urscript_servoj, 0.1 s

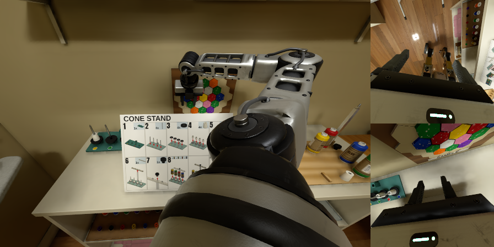R joints 67 110 -68 107 -106 77 67, 301 -616 239, 18 -39 -90, -91 -42 0, 43. L joints 134 42 -114 121 121 -81 69, 341 146 310, 0 0 -100, 0 -100 0, 110. Torso joints 465. Base. Head -66 35. Camera 76 -80 535, 33 -74 -58, -91 -41 0
servoj([1.1608, 1.9178, -1.1908, 1.8735, -1.8540, 1.3388, 1.1765]) # right
rq_move(156) # right
servoj([2.3341, 0.7302, -1.9983, 2.1096, 2.1075, -1.4102, 1.2120]) # left
rq_move(0) # left
set_torso([0.465])
set_base([0.000, 0.000, 0.0000])
set_head([-1.1483, 0.6194])

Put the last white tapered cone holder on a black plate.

servoj([1.1611, 1.9177, -1.1890, 1.8766, -1.8551, 1.3420, 1.1788]) # right
servoj([2.3349, 0.7350, -1.9991, 2.1124, 2.1058, -1.4097, 1.2109]) # left
set_base([-0.040, 0.003, -0.1239])
set_head([-1.1463, 0.6189])
